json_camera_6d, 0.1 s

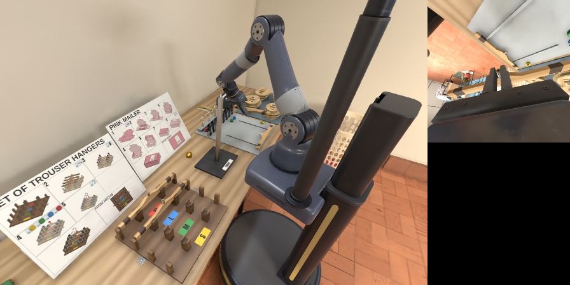R 173 -170 1184, 53 65 54, -50 -27 82, 11. Base. Camera 776, 4 -80 -60
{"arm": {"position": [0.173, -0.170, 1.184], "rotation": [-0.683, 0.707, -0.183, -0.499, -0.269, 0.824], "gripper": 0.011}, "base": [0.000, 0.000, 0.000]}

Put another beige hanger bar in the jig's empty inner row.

{"arm": {"position": [0.145, -0.202, 1.174], "rotation": [-0.470, 0.828, -0.307, -0.697, -0.134, 0.704], "gripper": 0.000}, "base": [0.000, 0.000, 0.000]}
